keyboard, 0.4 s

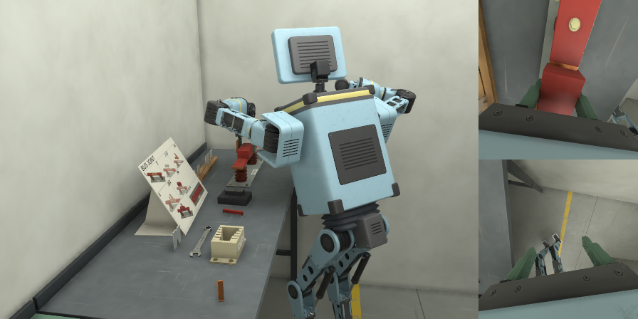R 503 519 2227, -1 100 0, 99 0 17, 89. L 19 610 2151, -1 100 0, 98 1 -22, 57. Base. Camera 724, -1 29 96, 100 4 0

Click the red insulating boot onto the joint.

L> f10 x9
